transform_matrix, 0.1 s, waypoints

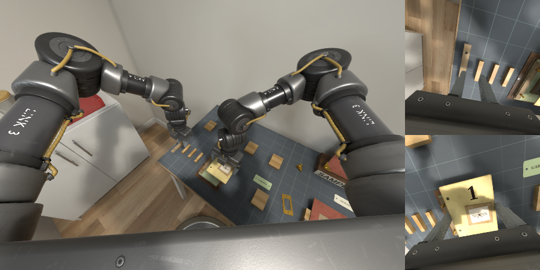R 386 -115 56, 0 0 -100, -65 -76 0, 99. L 518 73 56, 0 -1 -100, -65 -76 1, 30. Base. Camera 125 -4 609, 62 -4 -79, -6 -100 0
right matrix: 0.760 -0.650 -0.001 0.386 -0.650 -0.760 -0.002 -0.115 0.001 0.002 -1.000 0.056; gripper: 0.099
left matrix: 0.762 -0.648 -0.004 0.518 -0.648 -0.762 -0.008 0.073 0.002 0.009 -1.000 0.056; gripper: 0.030
base: 0.000 0.000 0.000

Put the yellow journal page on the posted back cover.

right matrix: 0.764 -0.645 -0.001 0.375 -0.645 -0.764 -0.001 -0.098 0.000 0.001 -1.000 0.052; gripper: 0.096
left matrix: 0.763 -0.646 -0.005 0.533 -0.646 -0.763 0.001 0.091 -0.005 0.002 -1.000 0.051
